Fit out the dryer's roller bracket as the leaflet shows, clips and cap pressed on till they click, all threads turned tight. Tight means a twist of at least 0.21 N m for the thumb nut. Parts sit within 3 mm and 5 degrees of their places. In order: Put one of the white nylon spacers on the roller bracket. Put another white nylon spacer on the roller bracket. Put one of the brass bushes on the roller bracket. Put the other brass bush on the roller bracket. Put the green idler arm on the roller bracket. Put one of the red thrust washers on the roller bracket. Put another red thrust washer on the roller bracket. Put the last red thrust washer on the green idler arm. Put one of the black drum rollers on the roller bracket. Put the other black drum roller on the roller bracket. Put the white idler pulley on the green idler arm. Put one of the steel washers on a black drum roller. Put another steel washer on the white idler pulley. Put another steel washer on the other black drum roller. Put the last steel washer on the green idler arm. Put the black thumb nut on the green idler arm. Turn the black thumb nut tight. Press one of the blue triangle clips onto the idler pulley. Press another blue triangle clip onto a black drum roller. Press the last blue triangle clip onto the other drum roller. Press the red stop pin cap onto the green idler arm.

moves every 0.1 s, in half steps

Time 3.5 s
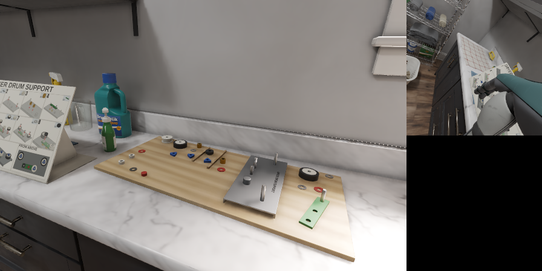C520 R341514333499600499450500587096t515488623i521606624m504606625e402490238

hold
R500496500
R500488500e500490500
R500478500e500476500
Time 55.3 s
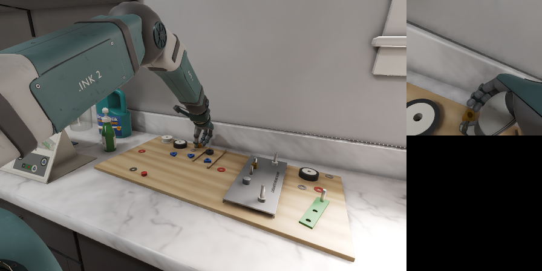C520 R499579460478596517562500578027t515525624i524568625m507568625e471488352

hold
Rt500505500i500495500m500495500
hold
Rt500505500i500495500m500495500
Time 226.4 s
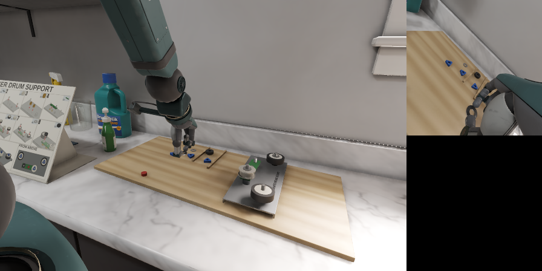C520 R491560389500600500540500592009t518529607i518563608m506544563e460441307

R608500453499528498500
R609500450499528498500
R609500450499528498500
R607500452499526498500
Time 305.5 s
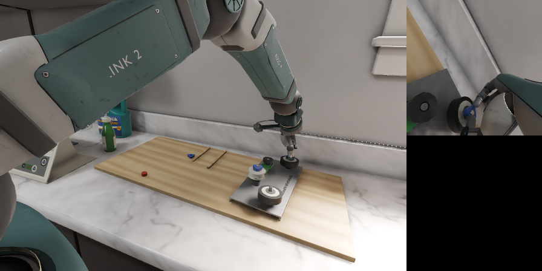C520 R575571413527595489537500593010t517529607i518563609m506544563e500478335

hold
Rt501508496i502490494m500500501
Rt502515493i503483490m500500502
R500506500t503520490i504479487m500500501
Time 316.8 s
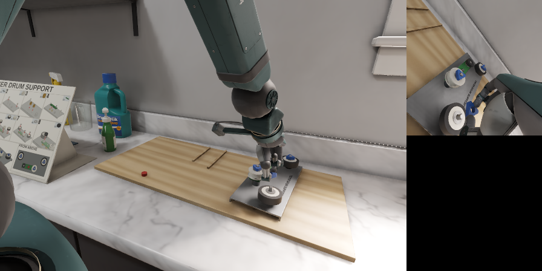C520 R544562366516598489556500583010t518529607i518563608m506545563e478446306

R507530492m500499503
R502516496m500499503
Rm500500502
R500502500
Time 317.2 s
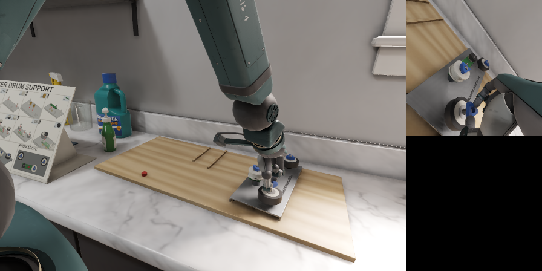C520 R545568364516598489557500582010t518528606i518563608m506544566e481447308

hold
hold
R500502500
R501506502
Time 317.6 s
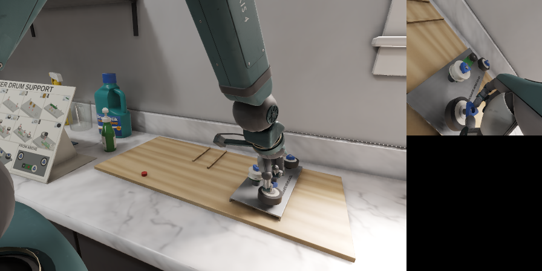C520 R545568364516598489557500582010t518528606i518563608m506544567e481447308

R501508502
R500508500
hold
hold
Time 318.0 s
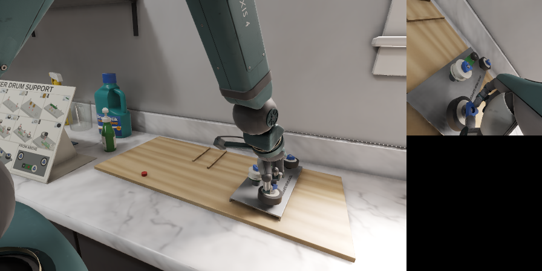C520 R545570365516598489557500582010t518528606i518563608m506544567e482448309

R500500500
hold
R500502500
R500506500
R500510500
hold
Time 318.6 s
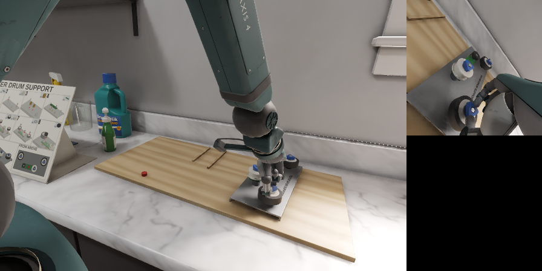C520 R545571365516598489557500582010t518528606i518563608m506544567e483448310

hold
hold
Rt500503499i501494497m500500501
R500502500t500506498i501491496
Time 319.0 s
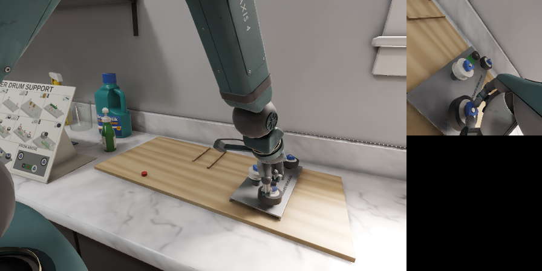C520 R545571365516598489557500582010t518528606i518563608m506544567e483449310

R500506500t500509497i501489495m500500498
R500510500t500510496i502488494m500500497
R500518500t501512495i503486492
R500524500t500514494i503484491m500501498
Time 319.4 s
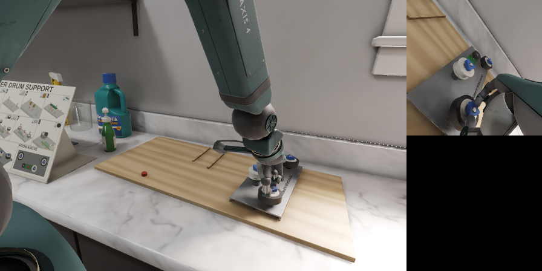C520 R545572365516598489557499582009t518529606i518563608m506544565e483449310

R500526500t501515493i503483490m500501498
R502528499t502518492i504481490
Rt502520491i504479488
Ri501480489
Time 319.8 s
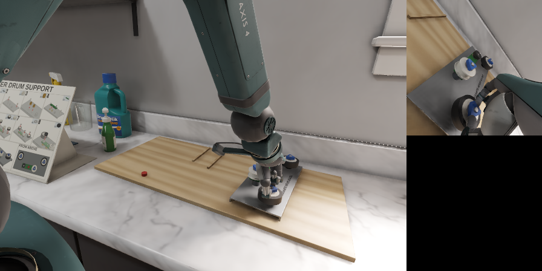C520 R544573365517598490557499582010t516529606i518564607m506545563e484449311

R503524500
hold
hold
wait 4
R504518499
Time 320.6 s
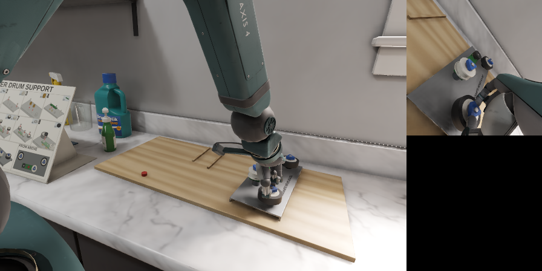C520 R544573365517598490557499582010t516529606i518563607m506545563e484449311

R504512499
R503506498
R503502498
R504502499
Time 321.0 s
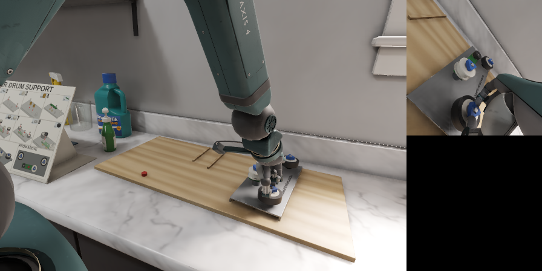C520 R544572365516598489557500582010t516529606i518563608m506545563e483449310

hold
hold
Rt503516492i503483490m500500499
R502502499t502512494i502487492
R502498499t501508496i501490495
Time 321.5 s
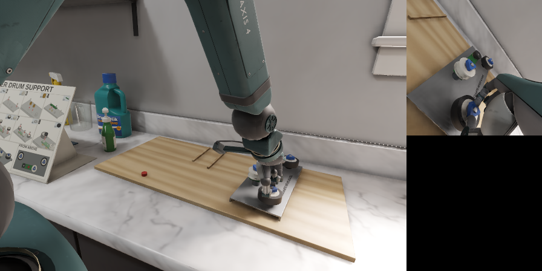C520 R544572365516598489557500582010t517529606i518563608m506545562e483449310

R503494500t501505497i501492496
Rt501504498i501494497
Rt501502498
Rt499502498i500495497m500500501
Rt499501499i500496498m500500502
Ri500497498
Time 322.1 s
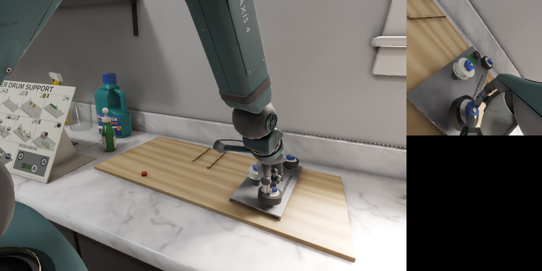C520 R545572365516598489557500582010t518529607i518563608m506545563e483449310

Rt500501500i500499500m500500499
Rt500499500i500501500
Rt500497500i500503500
R500500500t499495500i499505500
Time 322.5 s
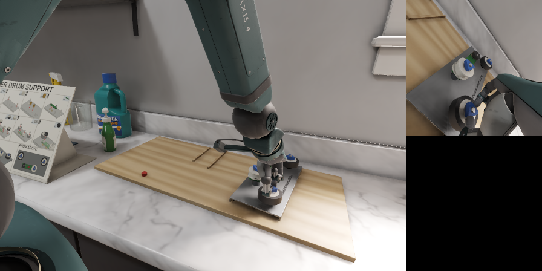C520 R545571365516598489557500582013t518527607i518565609m506545562e483449310

Rt498493501i499507499m500499505
Rt499497499m500498507
Rt500500499i500502499m500499508
R500498500m500500506
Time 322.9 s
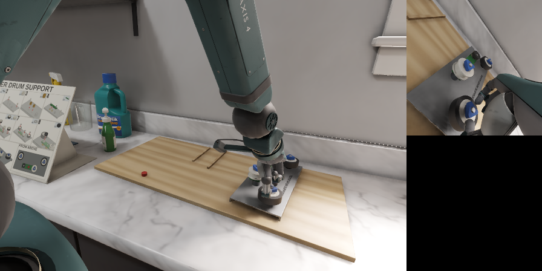C520 R545571365516598489557500582019t517523606i517571607m506543570e483449310

R500488500m500500505
R500474500
R494458502t500503499i500497499m500500501
R488452504501502502500t500501500i500499500m500500501
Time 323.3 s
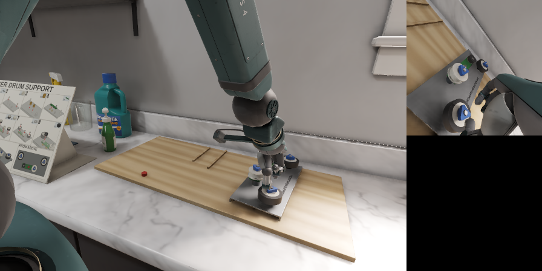C520 R544566365516598489557500582017t517524606i517570607m506543574e480446307

R476462509504504505500t500505499i501496499m500500499
R466480514505504506500t500499501i500500501m500500501
R452494520507504509500t500503499i500497499m500500499
R440500524510506510500t500499501i500501501m500500501
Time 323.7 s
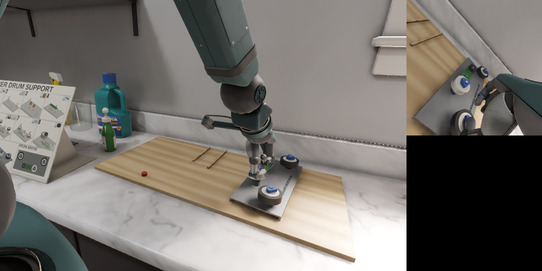C520 R535561368510599494560499580013t517527606i517567607m506543574e474444305

R433500527511508511500
R428500528511508514500
R428500531511506514500t500499500
R426500532511506514500
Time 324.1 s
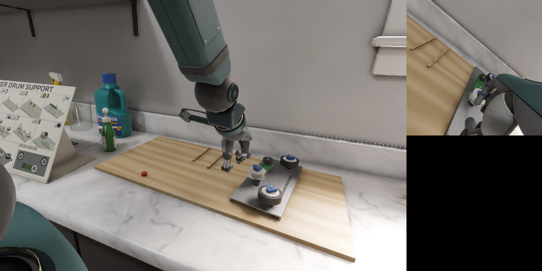C520 R520561375501600502564498577015t517526606i517568608m506543575e469442304

R425500531511506514500
R425500531510506515500
R425500531510504515500
R423500532510504515500
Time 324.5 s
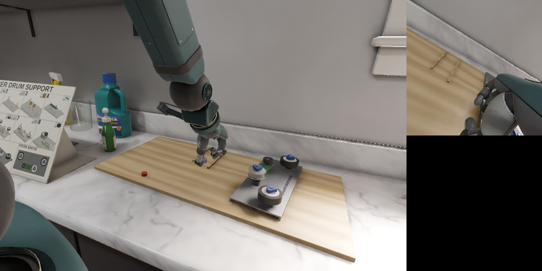C520 R504561381490599510567500574015t517525606i517568608m506543575e464441304

R425500534508504517500
R425502531508504517500
R425502531508504517500
R425500531506504518500
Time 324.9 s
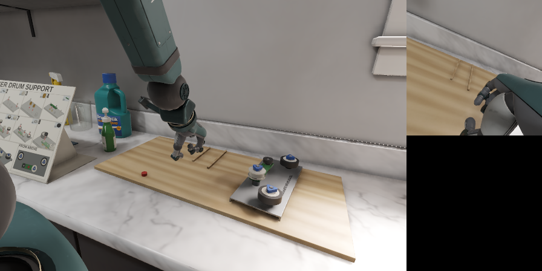C520 R488561388478596516569504572015t517525606i517568608m506543575e461441305

R425500531506504518500
R423500532506504518500
R423500532506504518500
R425502531504504518500
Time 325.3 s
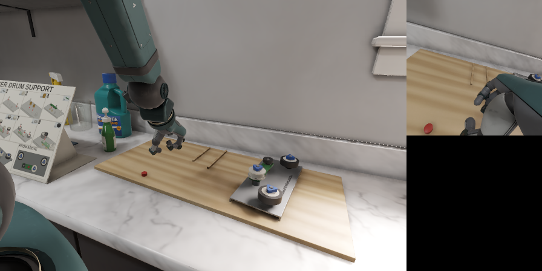C520 R472561395467592521571510570015t517525606i517568608m506543575e458441308

R430504527502504516500
R436508525504504515500
R444524523503504513500
R452544520501502512500
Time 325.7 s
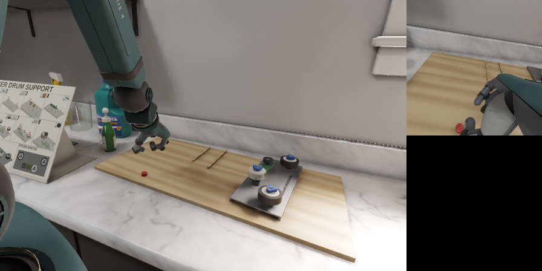C520 R460564400458588523571516568015t517525606i517568608m506543575e455443313

R466562514501502507500
R481572508501502504500
R491558502
R497536500
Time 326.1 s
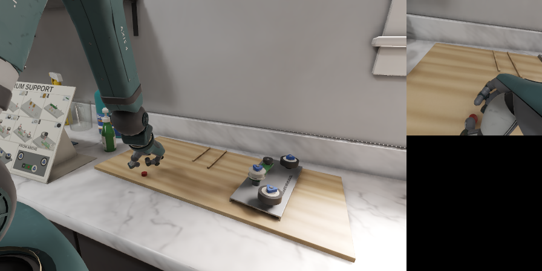C520 R456578402455586524571518568015t517525606i517568608m506543575e456450326

R500516500
hold
R502500499
hold
hold
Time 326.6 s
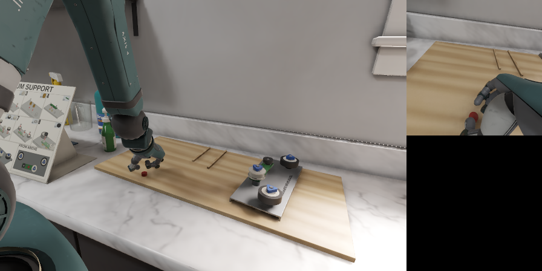C520 R456579401455586524571518568015t517525606i517568608m506543575e456451328

hold
R500488500
R500474500
R499454498
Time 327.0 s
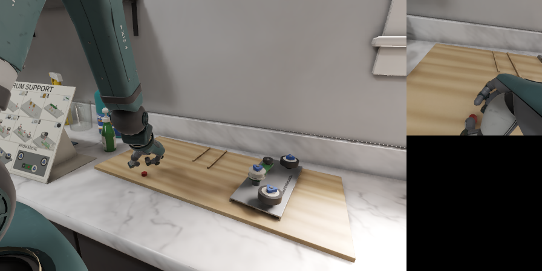C520 R456575401455586524571518568015t517525606i517568608m506543575e456449326

R502432499500498500500
R503410498500496497500
R503396495499494496500
R505396493497492492500
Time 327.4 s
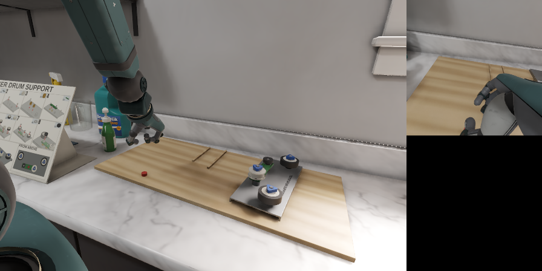C520 R456558401457587523570516569015t517525606i517568608m506543575e454442310

R508404491495490491500
R510416490496486488500
R512428486495482487500
R513444485495480484500
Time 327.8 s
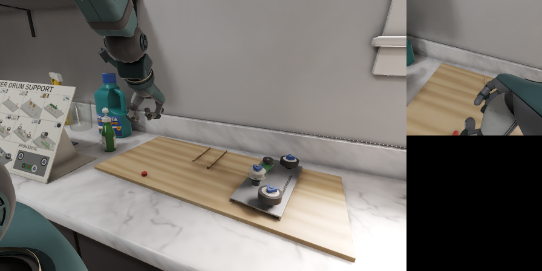C520 R459539398462591516564513576015t517525606i517568608m506543575e452438294

R516460482494478482500
R516474482492478483500
R516486482492478483500
R518494481494476482500
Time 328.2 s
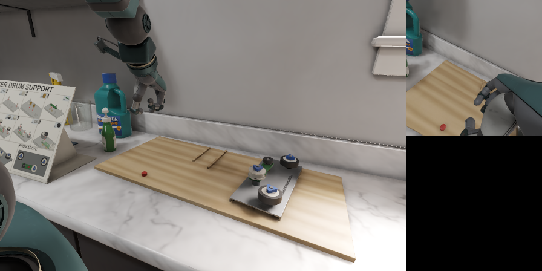C520 R463533393475597505551509586015t517525606i517568608m506543575e451437288

R518498481494476482500
R517500479492476483500
R517500479492476483500
R516500482492478483500
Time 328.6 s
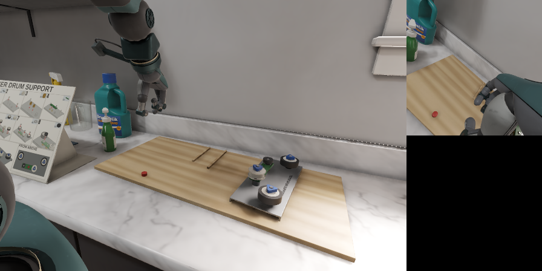C520 R467533388487599496535508593015t517525606i517568608m506543575e451437286

R516500482493478485500
R513502485493482488500
R511506489495488491500
R508518494498492494500
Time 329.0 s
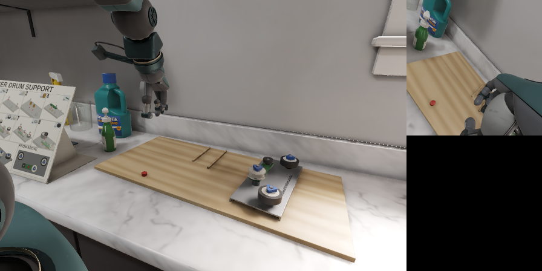C520 R470534385496600491525509596015t517525606i517568608m506543575e451437285

R503532495498494497500
R503534498
R502526499
R500514500
